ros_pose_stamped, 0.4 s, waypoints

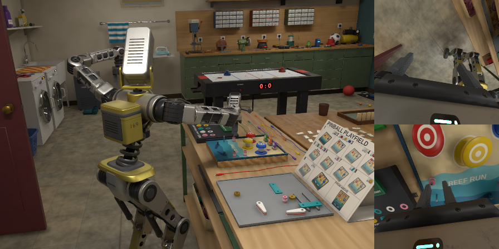R 581 -189 100, 0 0 -100, -65 -76 0, 29. L 294 448 359, 0 0 -100, 0 -100 0, 110. Base. Camera -912 -1145 748, 71 63 -32, 65 -76 -3
right_pose: {position: {x: 0.5812, y: -0.1891, z: 0.1001}, orientation: {x: -0.938, y: 0.347, z: -0.002, w: 0.001}}
right_gripper: {position: 0.0287}
left_pose: {position: {x: 0.2937, y: 0.4482, z: 0.3590}, orientation: {x: -1.000, y: 0.000, z: 0.000, w: 0.000}}
left_gripper: {position: 0.1100}
base: {forward: 0.0000, left: 0.0000, turn_left: 0.000}

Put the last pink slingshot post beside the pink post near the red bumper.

right_pose: {position: {x: 0.5245, y: -0.2629, z: 0.1175}, orientation: {x: -0.938, y: 0.347, z: -0.001, w: 0.000}}
left_pose: {position: {x: 0.2936, y: 0.4480, z: 0.3591}, orientation: {x: -1.000, y: 0.000, z: 0.000, w: 0.000}}
